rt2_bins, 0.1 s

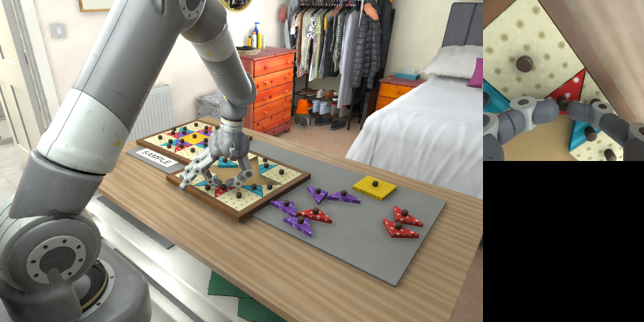R 551 135 41, -11 10 -99, -73 67 15, 8, tips 0 -17 158, 30 114 165, 0 14 160, -30 114 165. Base. Camera -46 -461 533, 67 59 -44, 66 -75 -1

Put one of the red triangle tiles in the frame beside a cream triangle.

0 128 128 128 128 128 128 242 128 126 128 128 128 128 128 131 129 128 128 128 128 128 128
